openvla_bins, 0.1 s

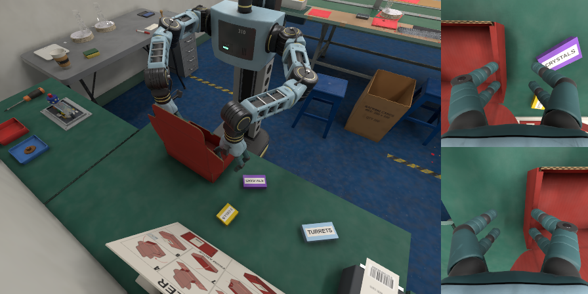R -205 -87 846, 3 64 77, 81 43 -40, 53, tips 19 -35 131, 19 34 131, -19 34 131, -19 -34 131. L 38 49 736, -2 61 79, 81 48 -34, 51, tips 19 34 131, 19 -33 131, -19 -34 131, -19 34 131. Base. Camera 1489, -1 -63 -78

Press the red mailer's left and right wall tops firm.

128 129 130 128 128 128 121 128 128 128 128 128 128 128 128 128 128 128 128 128 129 130 128 128 128 118 128 128 128 128 128 128 128 128 128 128 128 128 128 128 128
